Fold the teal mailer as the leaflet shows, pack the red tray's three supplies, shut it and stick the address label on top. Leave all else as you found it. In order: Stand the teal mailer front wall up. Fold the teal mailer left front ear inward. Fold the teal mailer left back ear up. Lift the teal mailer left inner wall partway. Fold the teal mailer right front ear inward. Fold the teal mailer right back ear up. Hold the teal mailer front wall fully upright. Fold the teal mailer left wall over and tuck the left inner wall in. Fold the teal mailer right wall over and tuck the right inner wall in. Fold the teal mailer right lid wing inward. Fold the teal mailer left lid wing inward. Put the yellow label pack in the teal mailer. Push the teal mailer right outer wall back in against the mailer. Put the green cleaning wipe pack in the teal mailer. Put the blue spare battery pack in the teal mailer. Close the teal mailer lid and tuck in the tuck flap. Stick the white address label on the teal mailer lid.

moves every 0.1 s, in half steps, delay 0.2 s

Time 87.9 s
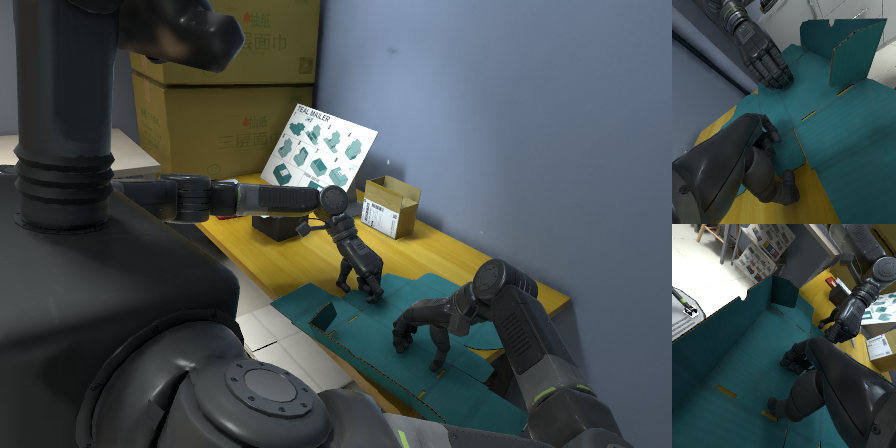C526 R550632396501600500424501565051t515513624i521580625m504580625r488581622l472583609e567589307 L525637442507600494424509565029t516484607i516423608m506457574r490460566l479461560e433584440

Rm500501501 L510460486t500498499
L513460483
L518464479t500496498e513478501
Ri501511500 L518474479t500496498
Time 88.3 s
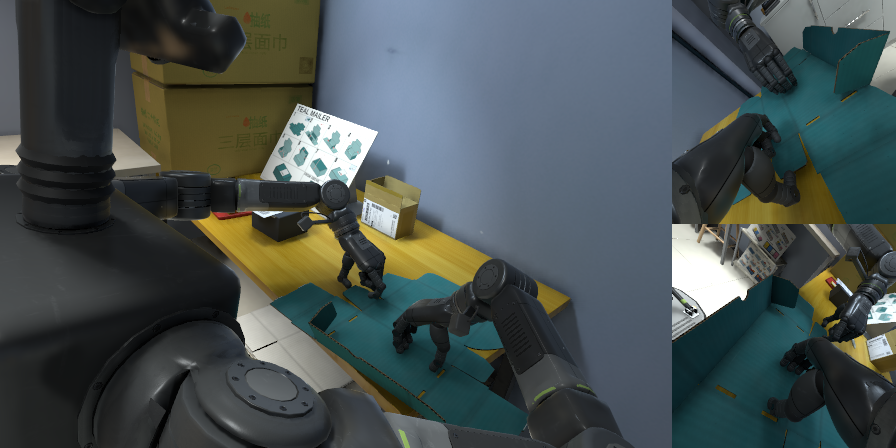C526 R550632396501600500424501564051t515513624i521580625m504579625r488581622l472583609e567589307 L526632442507600494425509565030t517485608i516423608m506457574r490460566l479461560e433582440

L514486484
L507498489
Rm500502501 Lt499497499
Ri501510501
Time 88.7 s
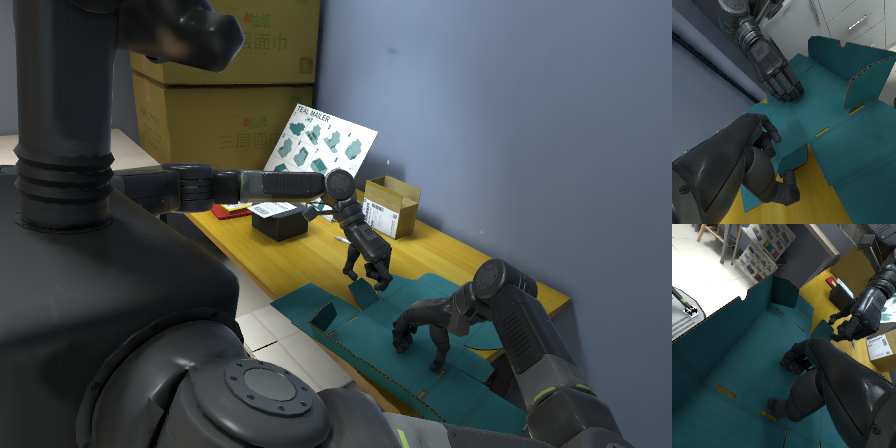C526 R550632396502600500424501565051t515513624i521580625m504580625r488581622l472583609e567589307 L528626440507600495425509565029t517484607i516423608m506457574r490460566l479461560e435578441

L501506494
L485516507
L472526520
L472538520
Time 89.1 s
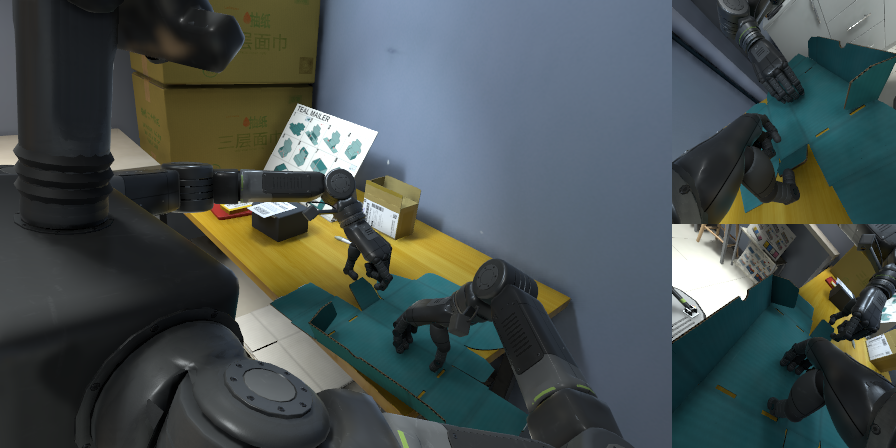C526 R550632396501600500424501565052t515513624i521581626m504580625r488581622l472583609e567589307 L528626440507600495425509565028t516482606i516423608m506457574r490460566l479461560e435578441

L484542512500500500500t500501500
L497536499t500502501
L511522491
Ri501508500 L516508485
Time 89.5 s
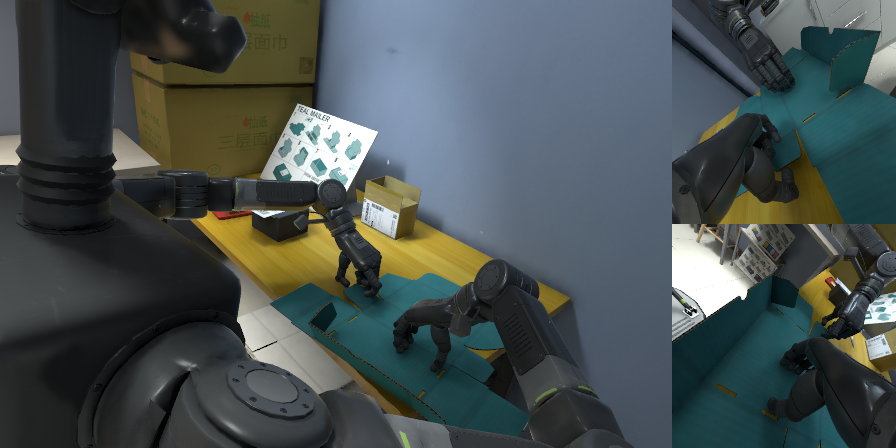C526 R550632396501600500424501565052t515513624i521581626m504581625r488581622l472583609e567589307 L524634443507600494425509565026t516481606i516423608m506457574r490460566l479461560e432582441

L521498480
Rm499501500 L519480481494500494500
L518464484491500489500
Ri501508500 L522454482492500491500e507486503
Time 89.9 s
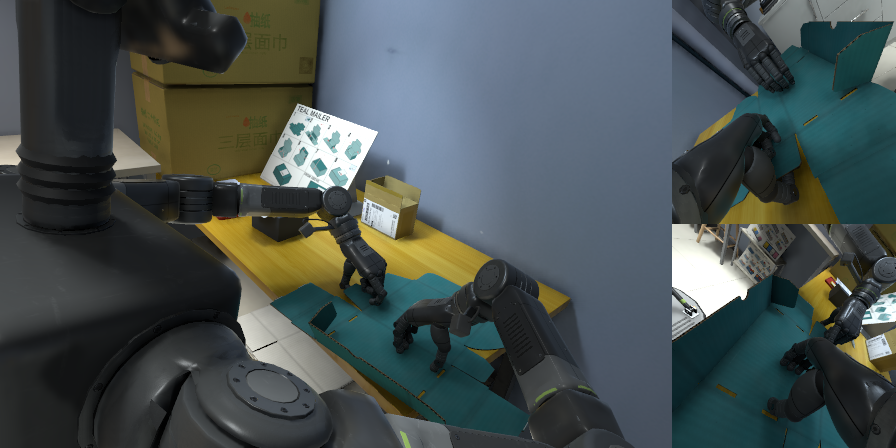C526 R550632396501600500424501565052t515513624i521581626m504580625r488581622l472583609e568589307 L527636440507600494425509565028t516483607i516423608m506457574r490460566l479461560e434584440

L531450474e519476500
Ri501508500 L541460464
Rm500501501 L545476460
L547496459
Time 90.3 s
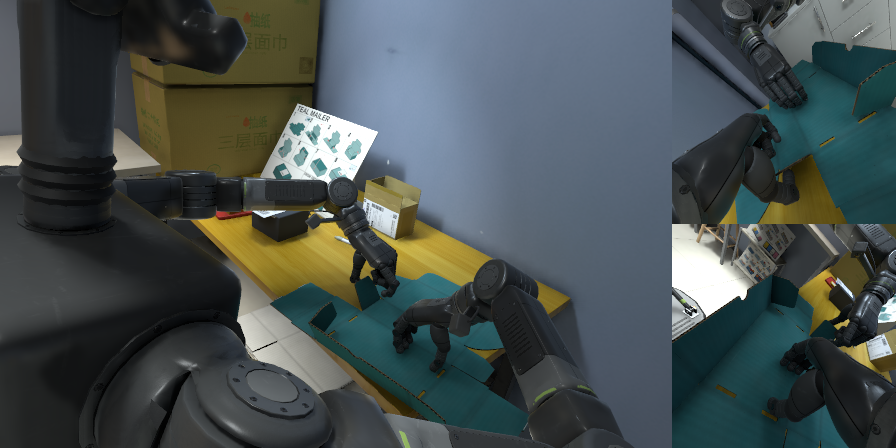C526 R550632396501600500424501565052t515513624i521581625m504580625r488581622l472583609e568589307 L533627435512599489425516565028t516483607i516423608m506457574r490460566l479461560e436582440

L546512464t500500499
Ri500507501 L537526469
L529532475t500500499
L521538480
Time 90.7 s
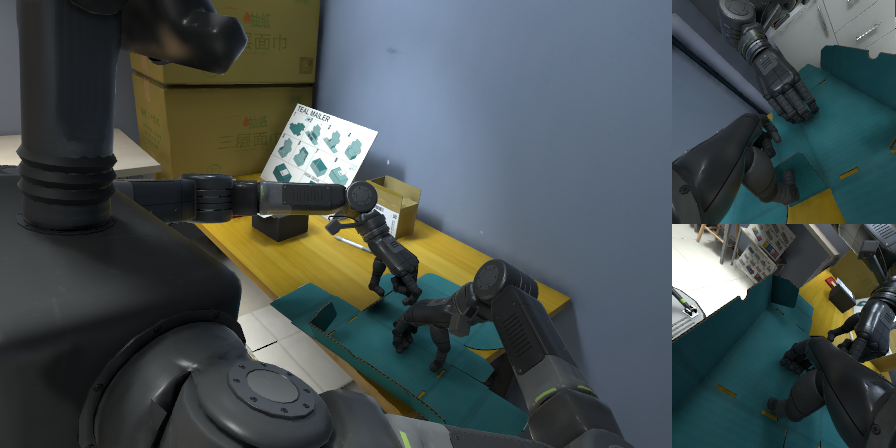C526 R550632396501600500424501565052t515513624i521581625m504580625r488581622l472583609e568589307 L543627427511599489426516565028t516483607i516423608m506457574r490460566l479461560e445581436

L515538486
L506524494
Ri500507500
L499508498t500501500
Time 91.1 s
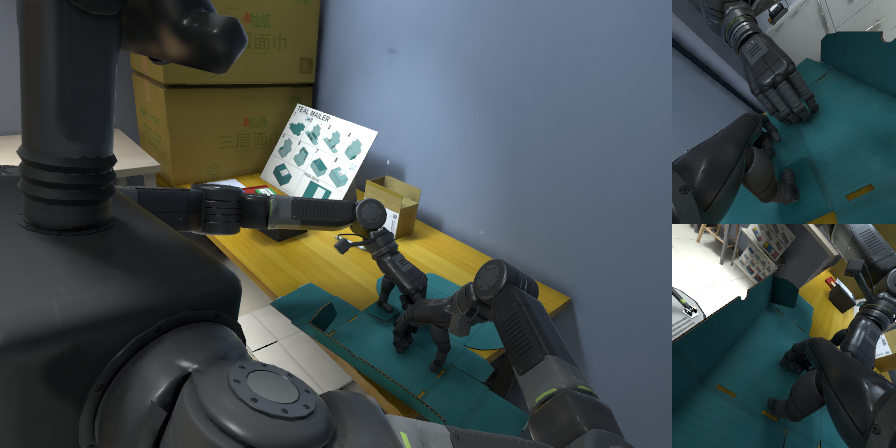C526 R550632396501600500424501565052t515513624i521581626m503580625r488581622l472583609e568589307 L547634424512599489425516565027t516482606i516423608m506457574r490460566l479461560e450585432

Ri501506500m501501500
Rm501501501
L497504499500500500500t500502500
Rm501502501 L490486506503500505500e494482509
L479466516507500507500e487466517
Ri500506501 L466454528508500509500e479460523
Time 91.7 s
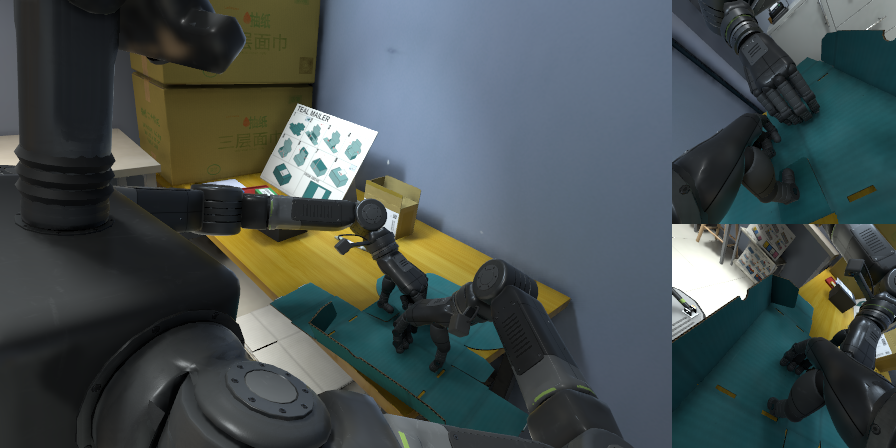C526 R550632396501600500424501565052t515513624i521581625m504580625r488581622l472583609e567589307 L547634424511599490425515565028t516482606i516423608m506457574r490460566l479461560e451584432

L452458537508500509500t500501500
L442454546503500505500t499500500
Ri499505501 L439448550498500497500t500499500
L457462534
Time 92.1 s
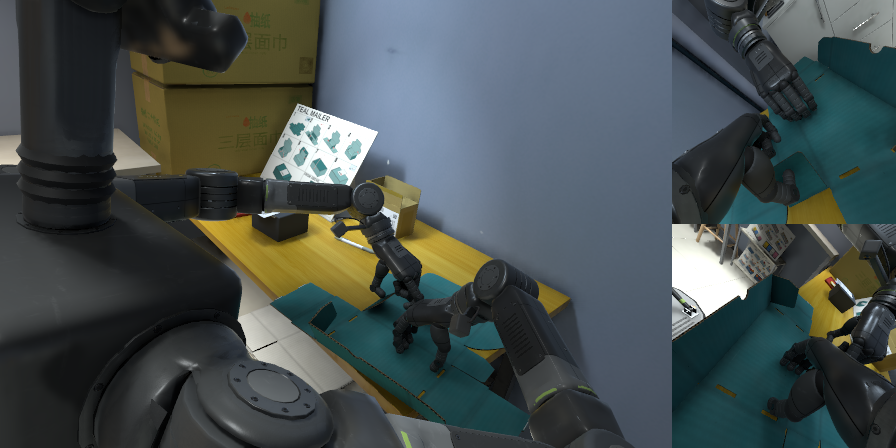C526 R550632396501600500424501565052t515513624i521581625m504581625r488581622l472583609e567589307 L541627429505600495425507565029t516484607i516423608m506457574r490460566l479461560e446578436

hold
Ri500506500 L497496499
hold
Rm499501500
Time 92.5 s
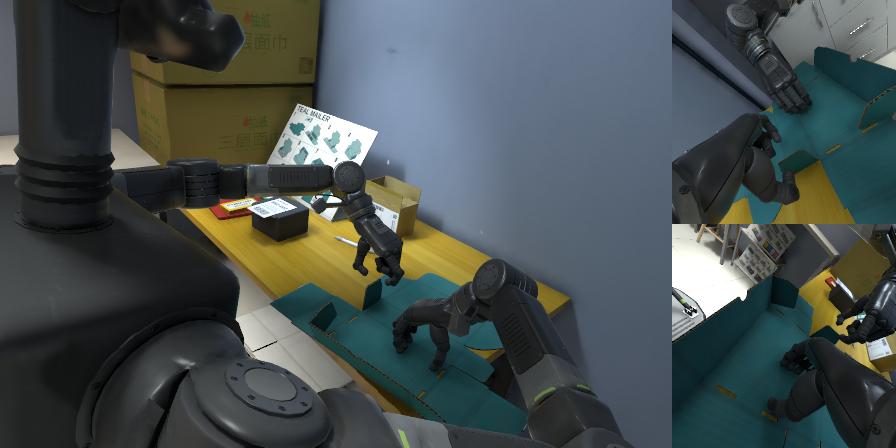C526 R550632396501600500424501565052t515513624i521580626m505581626r488581622l472583609e567589307 L532620435507600494425509565028t516483607i516423608m506457574r490460566l479461560e438576440

hold
L476498503495500496500
L435498505488500489500
Ri501506501m499500501 L399500509484500482500e378528527
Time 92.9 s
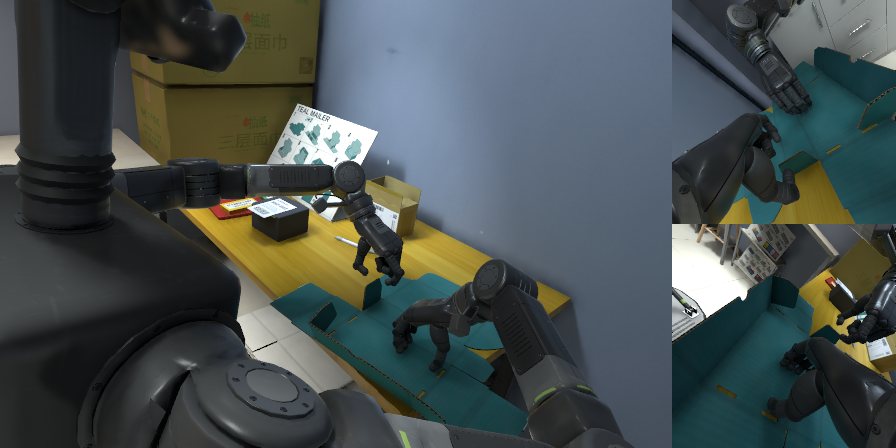C526 R550632396501600500424501565052t515513624i520580625m504581625r488581622l472583609e567589307 L532620435507600494425509565028t516483607i516423608m506457574r490460566l479461560e438576440

L388500506483500480500
L391504500480500479500
L394512493480502479500
L396524485480502479500
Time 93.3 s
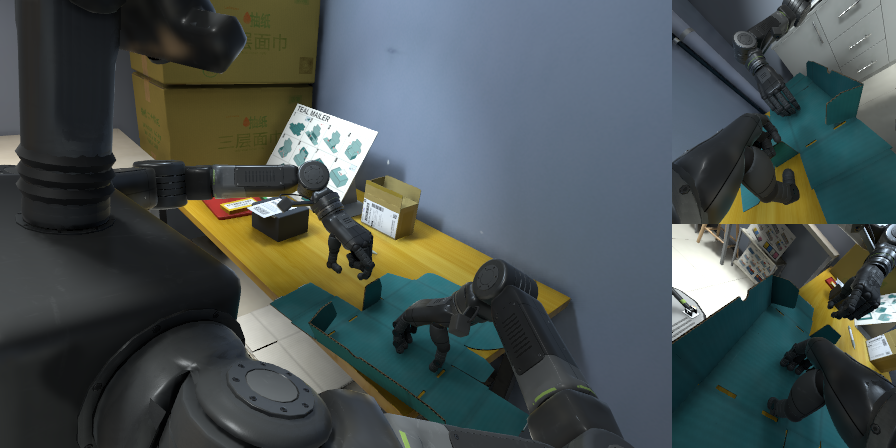C526 R550632396501600500424501565051t515513624i520580626m504580625r488581622l472583609e567589307 L513619436519597484427525563028t516483607i516423608m506457574r490460566l479461560e411582444

L399532478480500479500e387528474
L406538474480500479500e395524469
Ri502507500 L414542476480500479500e412522465
L438552480485502484500e444524471
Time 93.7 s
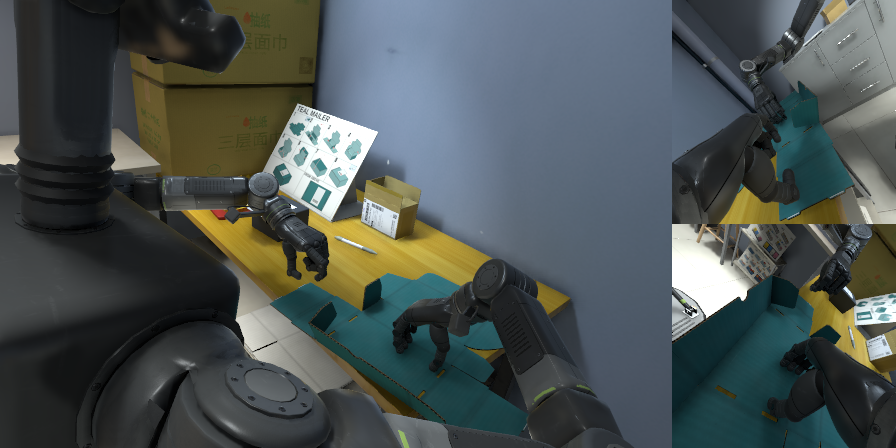C526 R550632396501600500424501565051t515513624i521580626m504580625r488581622l472583609e567589307 L492624433533590471432544559028t516483607i516423608m506457574r490460566l479461560e387588439

Rm500501500 L469562489492500491500
L496558493495500496500
Rm500501501 L507532496
L512512490
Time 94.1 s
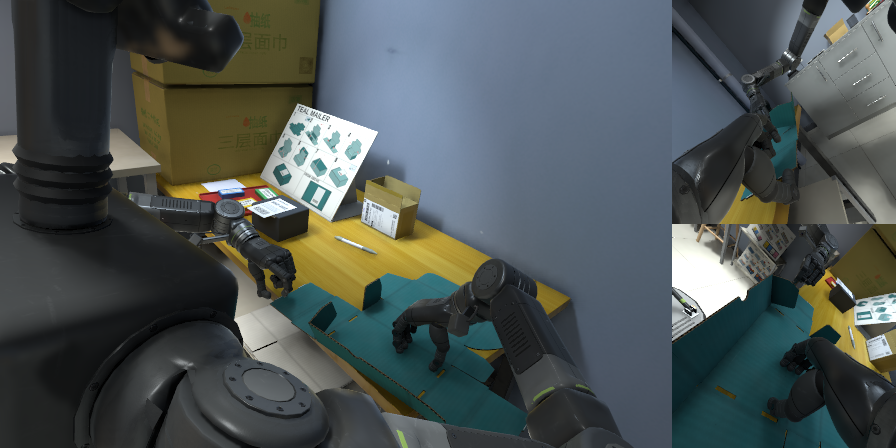C526 R550632396501600500424501565051t515513624i521580625m504580625r488581622l472583609e567589307 L482634429542583464437555555028t516483607i516423608m506457574r490460566l479461560e379592435

L521500480
L524486478501500502500
L518464487502500503500
Ri501508501 L515446493506500506500
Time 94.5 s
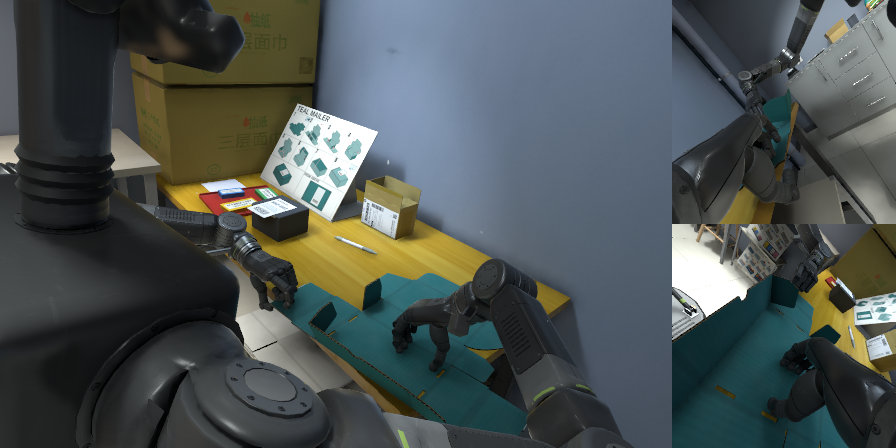C526 R550632397501600500424501565052t515513624i521580625m504580625r488581622l472583609e567589307 L485638427543582463438557554028t516483607i516423608m506457574r490460566l479461560e381595435

L518438498507500507500
L531432500509500511500e525462525
Rm499501501 L546426497511500514500e541458528
L558422492514500515500e557458530
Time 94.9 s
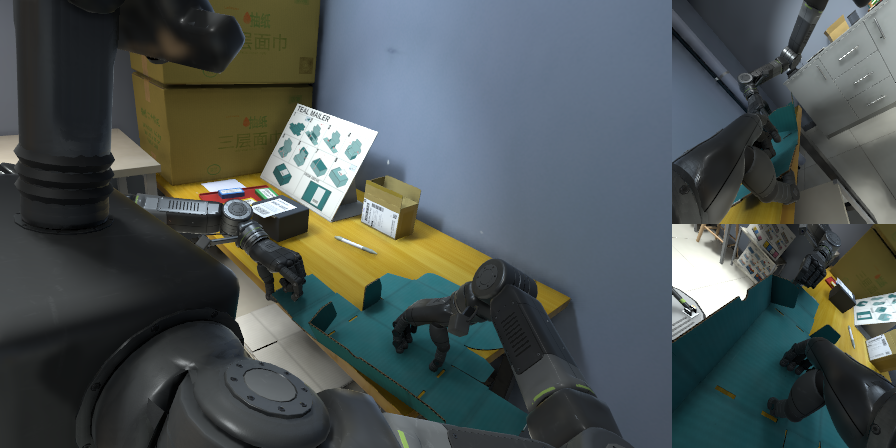C526 R550632397501600500424501565052t515513624i521580625m504580625r488581622l472583609e567589307 L488629425540585466436552556028t516483607i516423608m506457574r490460566l479461560e383592437

L565426483513500513500e569462527
Ri501508500 L568436474510500512500t499500499e574464524
L570442465509500511500
L569456459508500509500
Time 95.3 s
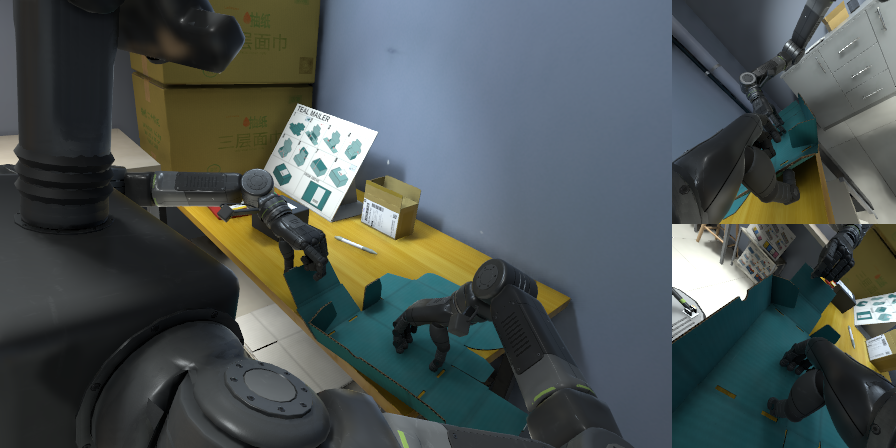C526 R550632396501600500424501565052t515513624i521580626m504581625r488581622l472583609e567589307 L500613423530592474431539560028t516483607i516423608m506457574r490460566l479461560e398582444

L566468454507500507500
L551480461505500504500
L525490480t500501500
L507486496504500502500
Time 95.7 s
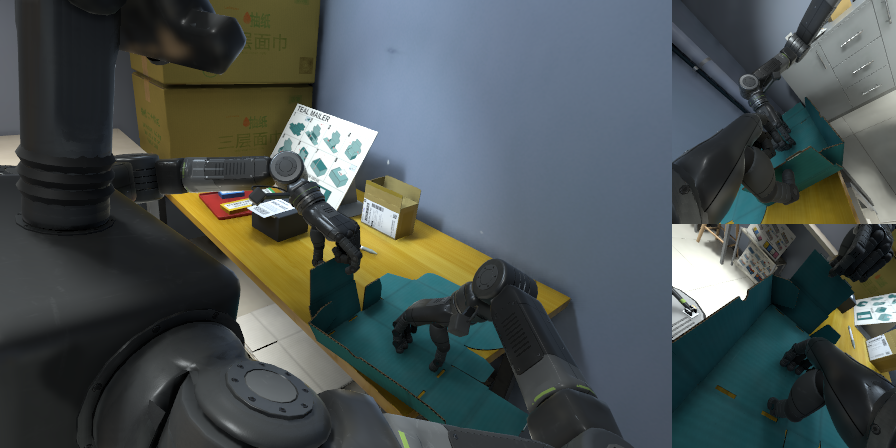C526 R550632396501600500424501565052t515513624i521580625m504581625r488581622l472583609e568589307 L513605416524595478429532562028t516483606i516423608m506457574r490460566l479461560e410578446

L506470501508500509500
L513456501514500515500
L519452497516500518500e548438501
L519462497515500516500
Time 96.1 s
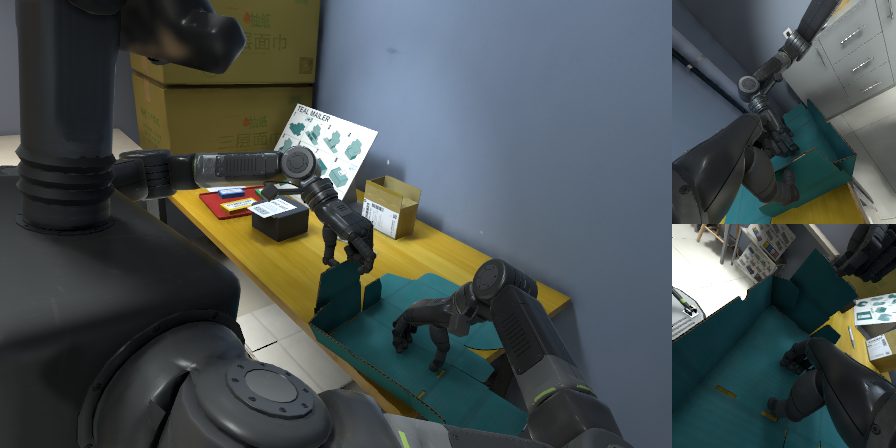C526 R550632396501600500424501565052t515513624i521580625m504580625r488581622l472583609e568589307 L516602414521596482428528563029t516483607i516423608m506457574r490460566l479461560e415574446

Rm499500501 L511480498
L500496500
hold
hold
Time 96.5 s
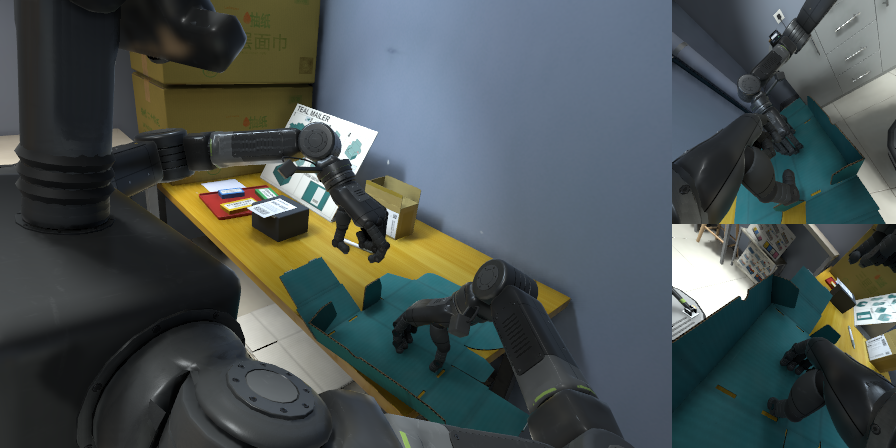C526 R550632396501600501424501565052t515513624i521581625m504581625r488581622l472583609e567589307 L519595414510599491425514565029t516483607i516423608m506457574r490460566l479461560e423565446

hold
Lt501501504i500497506m500500504r500500501
Ri501507501m500500501 Lt503508512i500488514m499495522r500502512l501502505
Lt500518516i502478515m498472543r498492537l501500525
Lt497523512i504477509m498449543r496458552l497476545
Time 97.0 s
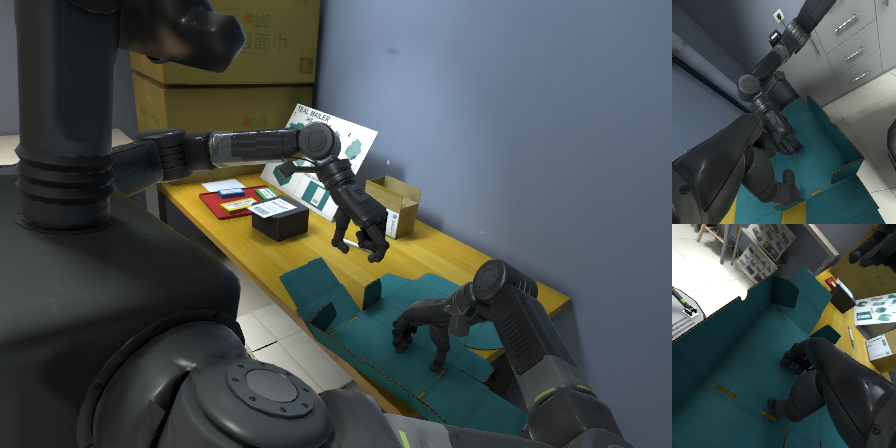C526 R550632396501600500424501565052t515513624i521581625m504581625r488581622l472583609e567589307 L519595414511599491425514565029t516484608i516422609m506457575r490460567l479461560e423565446

Lt498519504i505486502m499449525r495433539l491441538
Lm500469507r499444515l492439515
Lt500505499m500483500r502477500l496464497
Lr502492498l501487495
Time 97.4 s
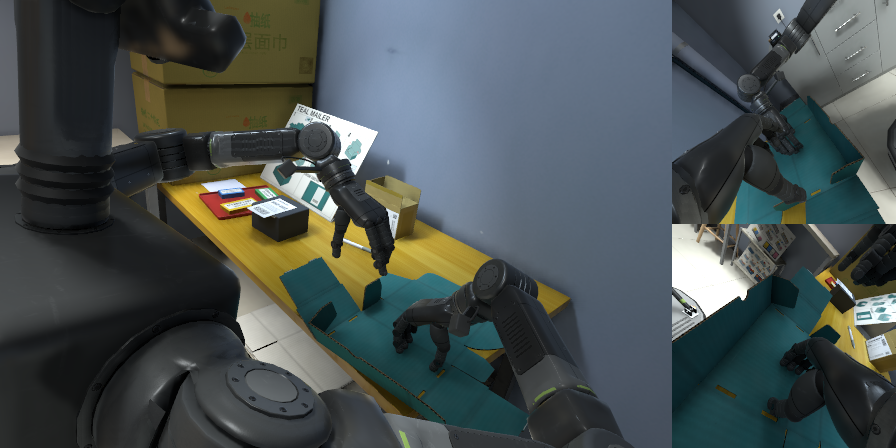C526 R550632396501600500424501565052t515513624i521581626m504581626r488581622l472583609e567589307 L519595414511599491425514565090t515508624i520394624m504411625r486422622l475436608e423565446

Ll501496498
Rm500499500 Ll500496498
hold
Re490524506
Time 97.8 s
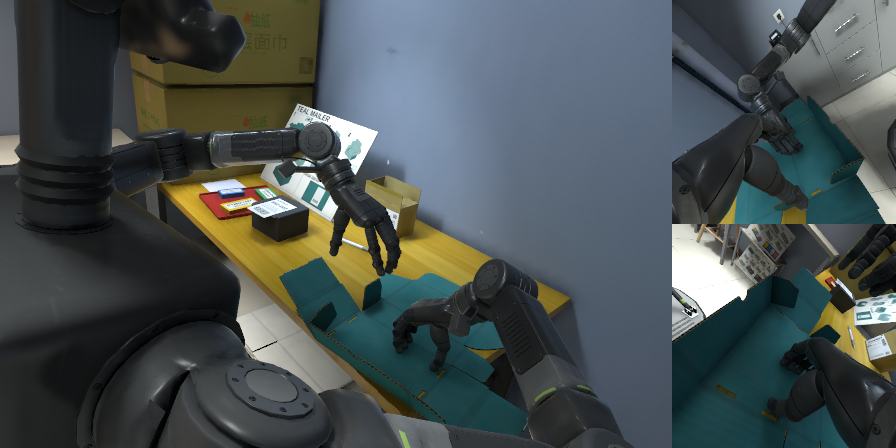C526 R550632396501600500424501565052t515513624i521581626m504581626r488581622l472583609e567589307 L519595414511599491425514565096t515512623i521399626m504394625r488395622l472398603e423565446

Re480544510
Ri500507500e474556512
Re471554514
Re467554516
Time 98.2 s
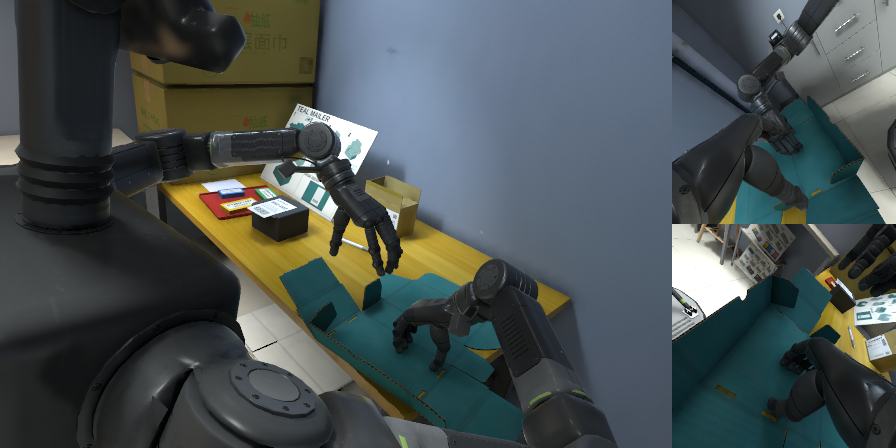C526 R550632396501600500424500565052t515513624i521581626m504581625r488581622l472583609e566593307 L519595414511599491425514565096t515512623i521399626m504394625r488394621l472396602e423565446

Re464552518
Re463552521
Ri500506500m500499500e462548522
hold
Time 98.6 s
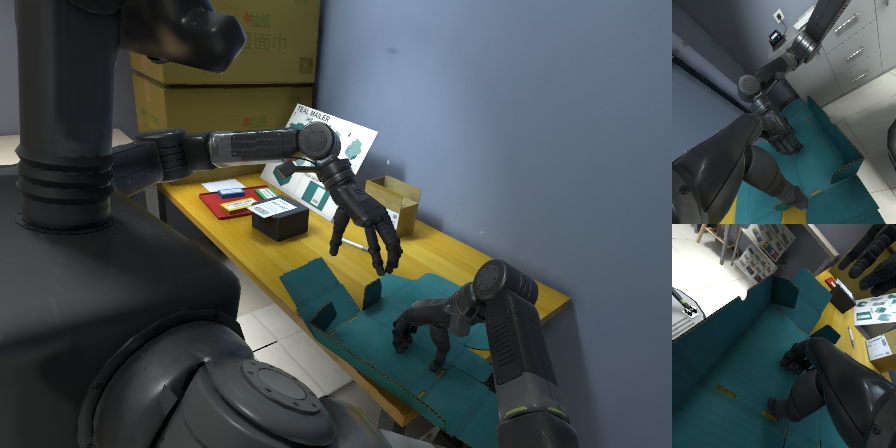C526 R550632396501600501424500565052t515513624i521581625m504580625r488581622l472583609e560603310 L519595414511599491425514565096t515512623i521399626m504394625r488394621l472396602e423565446

hold
hold
Rm500500501
hold
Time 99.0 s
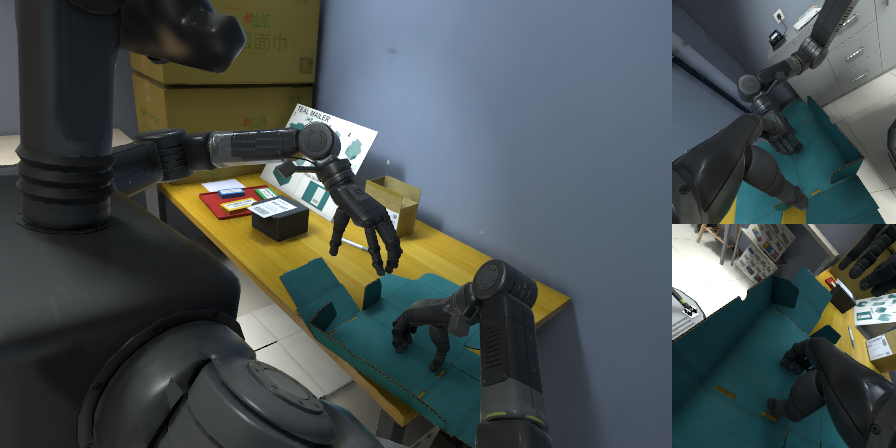C526 R550632396501600500424501565052t515513624i521580625m504580625r488581622l472583609e555608313 L519595414511599491425514565096t515512623i521399626m504394625r488394621l472396602e423565446

R500512496t500503500i500501501m500497501r500497500l500497500 L502502499501500502500t500493502i500499500m500503501r500504500l500502501
R500474496t500508501i500492501m500492501r500492500l500492500 L514524491504500507500t500487501i500505499m500509500r500509500l501506503
R500432496t500501500i500498500m500498500r500495500l500494500 L525546484509500511500t500485501i500509500m500512500r500513500l501508504
R499400494499502498500t500511499i500493499m500498499r500495500l500495500 L532558480513500513500t500489500i500510500m500511500r500513500
R496406486502504499500t502525494i500486497m501494498r500495500l500495500 L529558479513500513500t500496500i500504500m500505500r500506500l500506503
R495436470509514504500t500503500i500496500m500495500r500495500 L524556482512498511500t500498500i500503500m500505500r500503500l500506502
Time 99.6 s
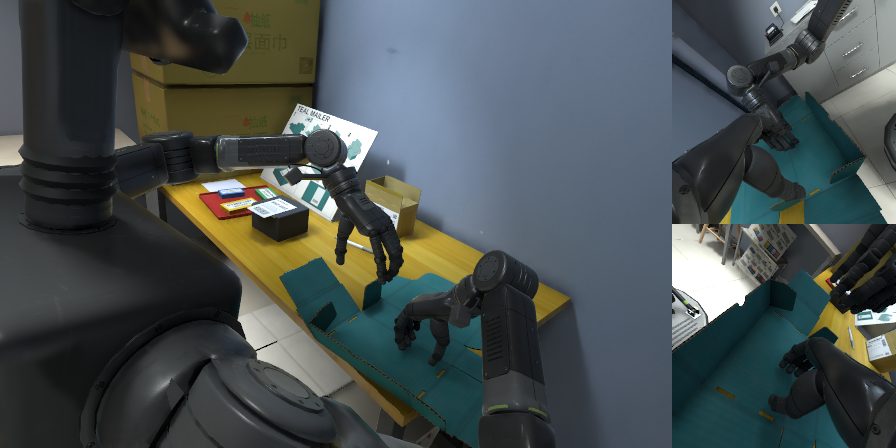C526 R550626396502600498424503564042t515518625i521576626m504575626r488575622l472577609e557606314 L522600413506600494425509565081t515500625i521405626m504402625r488403621l472401605e427566445

R495468454517524508500t499497502i500498501m500496501 L517554489508498509500t500496500i500499500m500501500l500504501e533508489
R494488442521530511500t499496502m500501501 L510552494505500504500t500488500i500503500m500501500l500502501
R492494439521530511500t501516496i500492498m501498499e486544407 L505550497t500499500i500499500m499500500
R492496439520530509500t500499500i500499500m500499500 L499550498t500504500i500502500
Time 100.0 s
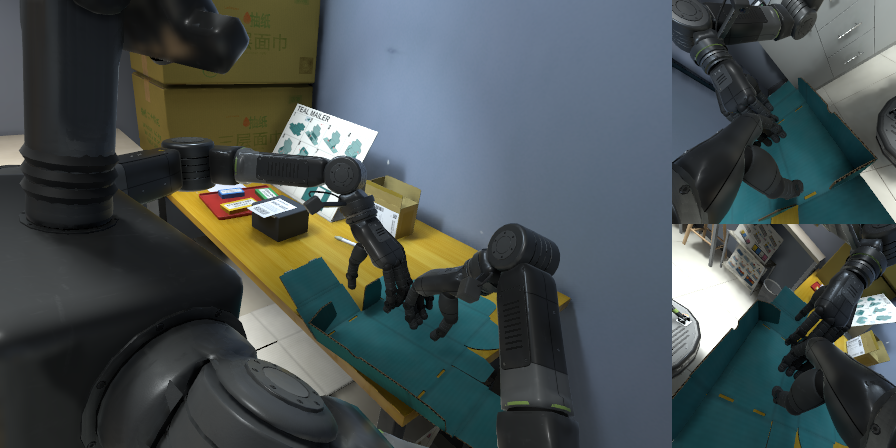C526 R550613391500600504430497572027t515527624i521569625m503569625r488570622l472572609e560604309 L527612410498600501424497565069t515495625i521410626m505411625r488410621l473409608e436567442

R492498439520530509500 L497550499m500501500
R493498440520530509500i500504501 L497548499m500501500
R493500440521530511500 L498546501
R492498442522528509500t500498500 L497540499
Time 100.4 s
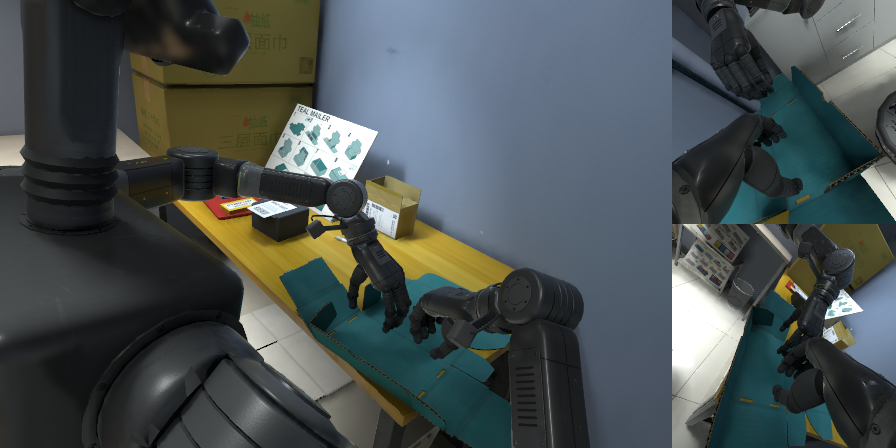C526 R548612379496598520448481583023t515529624i521567625m504569625r488570622l472572609e556612288 L528622410497600502425497566068t515494625i521411626m504411625r488410621l472409609e437572442

R492500442521530508500 L497534499
R489504445520530509500 L497530499
R488510451520530509500 L498526501e502508496
R485520462520528509500
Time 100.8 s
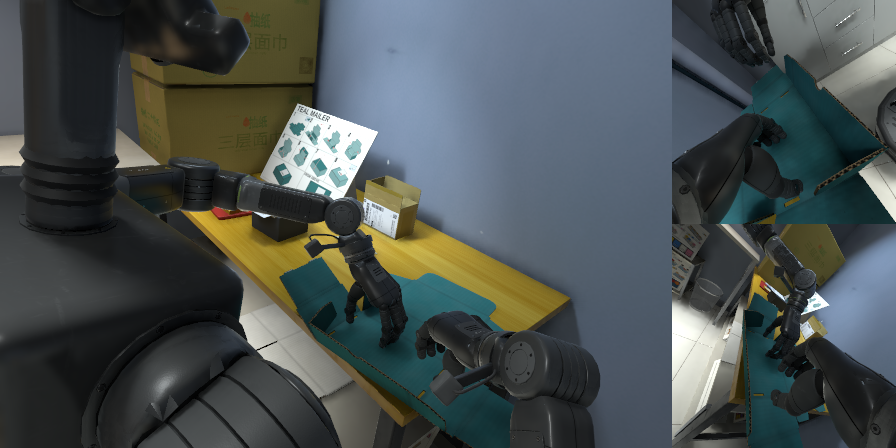C526 R547611367496593536468464588029t515525624i521569625m504569625r488570622l472572609e546617267 L528631410497600502425497566068t515495625i521412626m504411625r488410621l472409609e437577441

R485530469521530511500e386546454 L495522503i500498500
R485540476521530511500e373546464
R486540481518528510500e373536471 Lm500498501
R491526489510518505500 Li500497500
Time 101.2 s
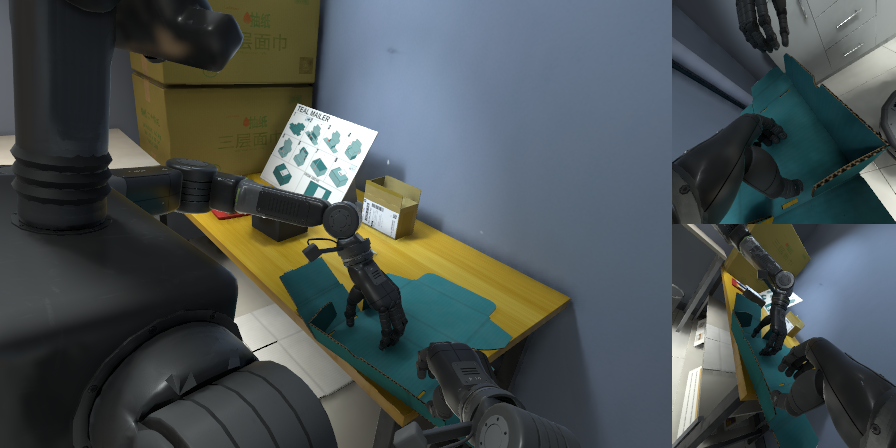C526 R544614359499586550490450586029t515525624i521569625m504569625r488570622l472572609e527624253 L528632410500600501425499566067t515495625i521413626m504413625r488410621l472409609e436578441

Lm500497501
hold
Lm499497501
hold
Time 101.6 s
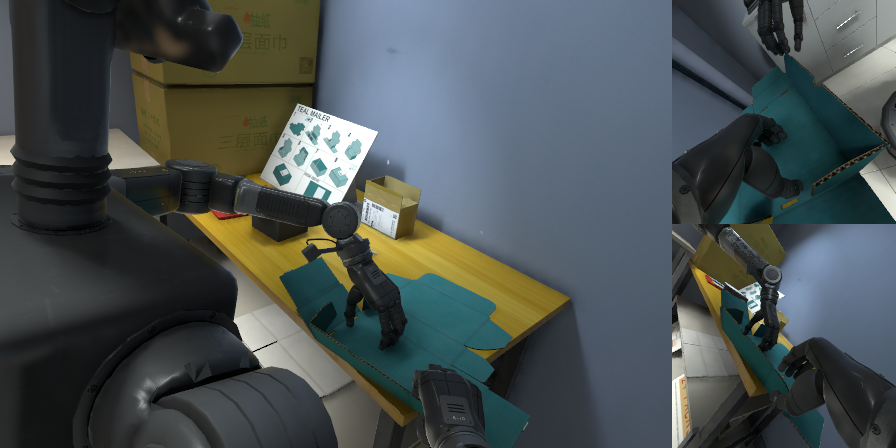C526 R543620356503582558504442581029t515525624i521569625m504569625r488570622l472572609e509629249 L528632410500600500425500566068t515495625i521412625m504412625r488410621l472409609e436578441

Li500497500
hold
R504502502
hold
Li500496500m499496502
hold
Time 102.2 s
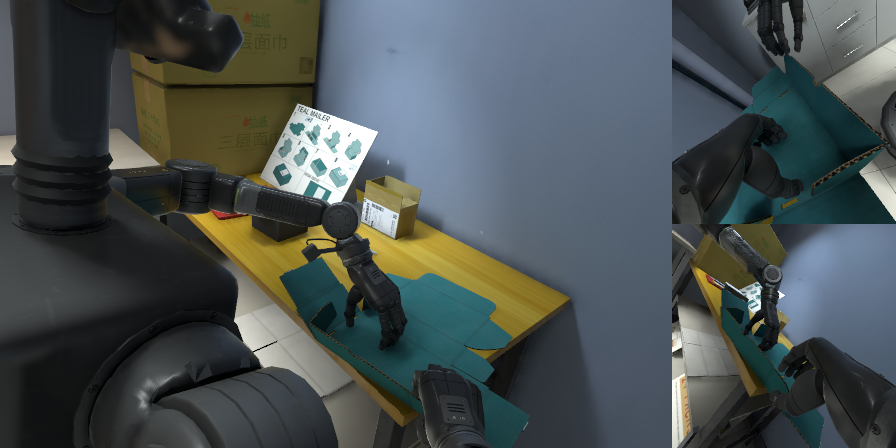C526 R543620357503582558504442582029t515525624i521569625m504569625r488570622l472572609e509629249 L528632410500600500425500566068t515495625i521412625m504412625r488410621l472409609e436578441

hold
R513534518
R526562533497500499500
R536550534500500500500
R540514529504500500500 Lm499495502
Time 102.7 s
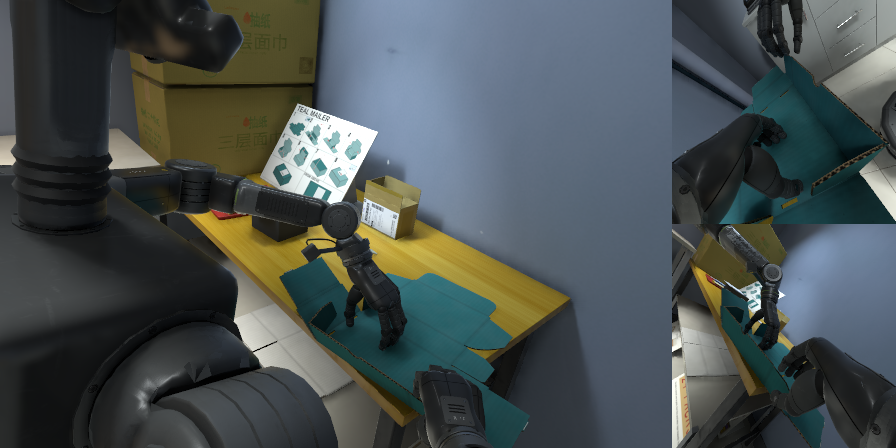C526 R544624359503582557504443582029t515525624i521569625m504569625r488570622l472572609e510630251 L528632410500600501425500566068t515495625i521412625m504412625r488410621l472409609e436578441

R540486534498496501500
R537476543488488500500
R524476546481482500500e593486557
R509484541478480502500e583482557
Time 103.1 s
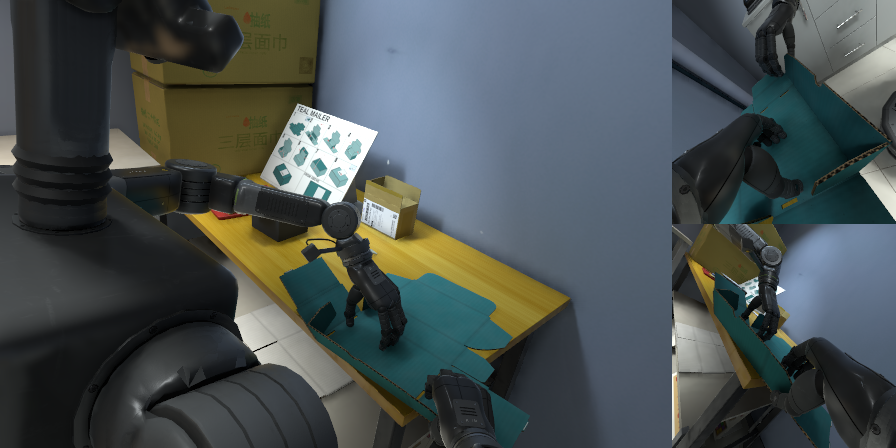C526 R551628364502582558503442582029t515524624i521569625m504569625r488570622l472572609e516631256 L528632410501600501425500566068t515495625i521411626m504412625r488410621l472409609e436578441

R500488538478480502500t499502500e576478554
R499490536478480502500t499503500 Lm498494502
R495492536476478503500 Lm498493502
R489494535475478502500 Li500500499
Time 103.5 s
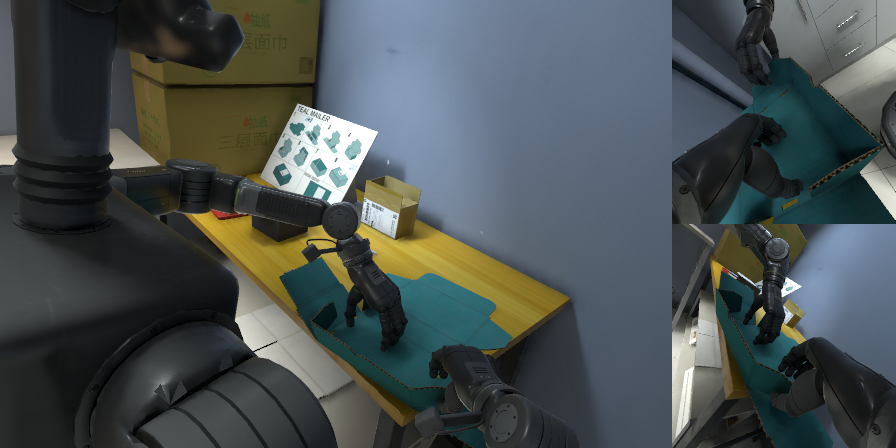C526 R554625372494589545491455589031t516523625i521569625m504569625r488570622l472572609e533627267 L528632410501600501425500566069t515495625i521409625m504413625r488410621l472409609e436578441

R484496534475478502500t499503499
R482496532477480500500t499504499 Li500501500m498492502
R478496528483480503500 Li500502501
R476498522492480505500t500503500
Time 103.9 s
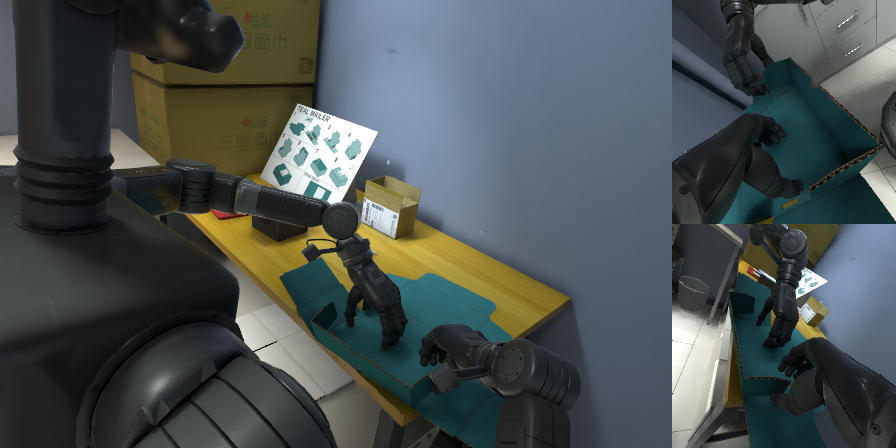C526 R551624379487596527478471593030t515524625i521569625m504569625r488570622l472572609e546622280 L528632410500600501425500566069t515495625i521409625m504413625r488410621l472409609e436578441

R473500517497478507500t501502500
R472502515498478508500 Li500502500m498491502
R462506515496472509500t502502500
R453512511495466510500
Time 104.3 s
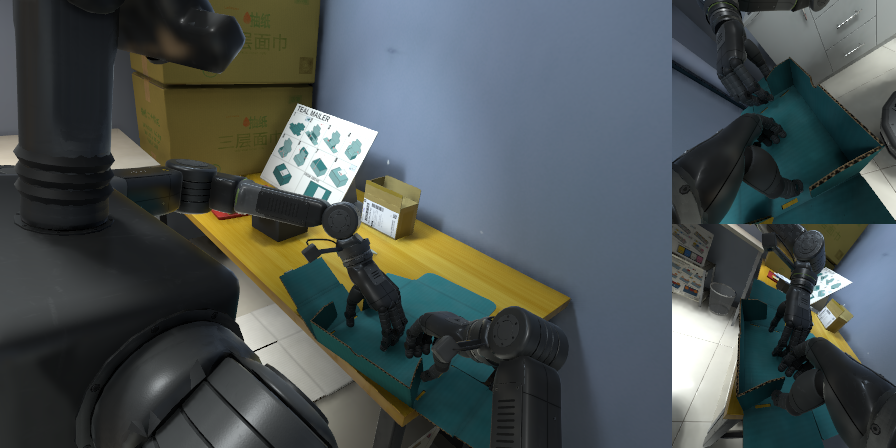C526 R546624383481597516465478591028t514526624i521569625m504569625r488570622l472572609e550619289 L528632410500600501425500566069t515495625i521410625m504413625r488410621l472409609e436578441

R449516501496464509500t502501500 Li500503500m497490502
R452516492497468507500
R469510491498478504500
R488504496498488501500
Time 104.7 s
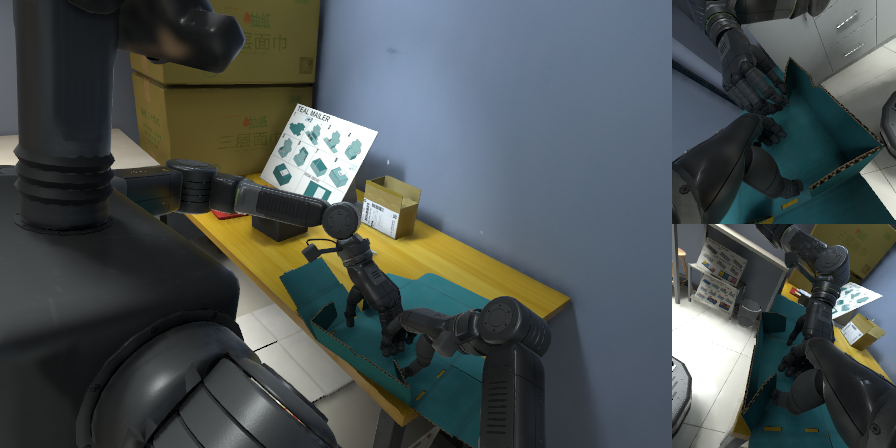C526 R537626385472596508447477581027t515526624i521569625m504569625r488570622l472572609e549619296 L528632410500600501425500566069t515495625i521410625m504412625r488410621l472409609e436578441

Rt501499499 Lt499500499m497490502
hold
Rt501499500 Lm497489503
R503498501 Lm498489502
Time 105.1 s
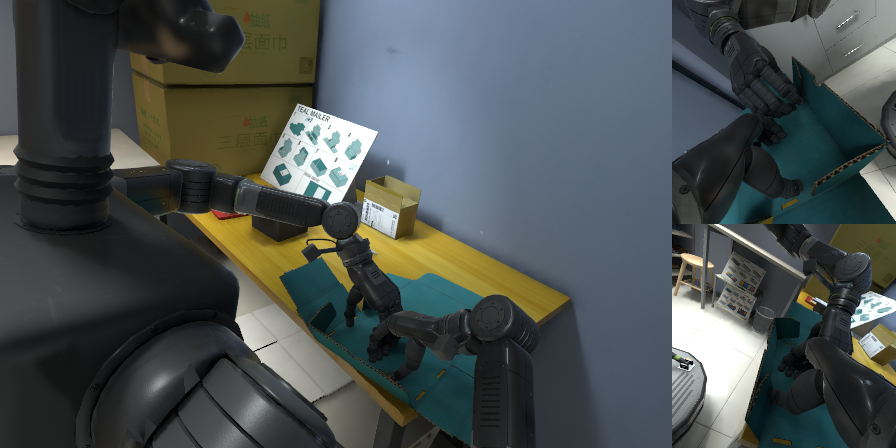C526 R533627383470595504438478575027t515526624i521569625m504569625r488570622l472572609e549620298 L528632410500600501425500566068t515495624i521411625m504412625r488410621l472409609e436578441

R519488504503498498500t501499501 Lt500500501
R539476506506494494500t501498501
R553468498508492490500
R557466485511490488500 Li500500501m497489502
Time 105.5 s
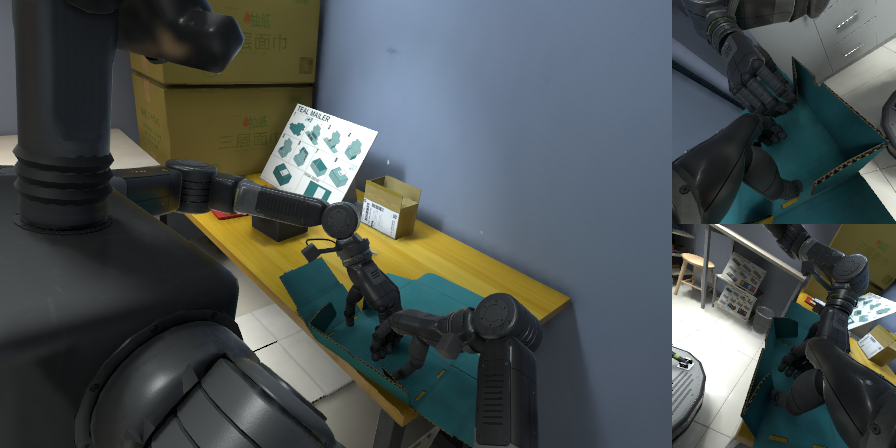C526 R535626384471596505437477574028t515525624i521569625m504569625r488570622l472572609e549619299 L528632410501600501425500566068t514495624i521412625m504412625r488410621l472409609e436578441

R550466471514490489500
R540464466514490489500t499501500
R523476476509494492500 Li500499500
R509490492 Lm498489502
